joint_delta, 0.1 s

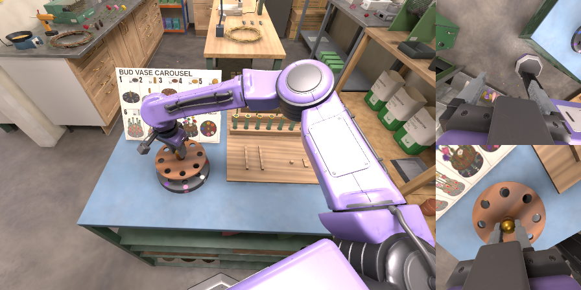R joints 111 15 61 84 -49 -88 140, 550 -59 123, 10 -13 -99, -79 -62 0, 29. L joints 161 -17 -59 91 63 -115 -18, 374 453 443, 0 0 -100, 0 -100 0, 94. Torso joints 823. Base. Head -23 50. Camera 122 -29 635, 60 -25 -76, -38 -92 0

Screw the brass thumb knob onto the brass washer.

R501500500499501499500511
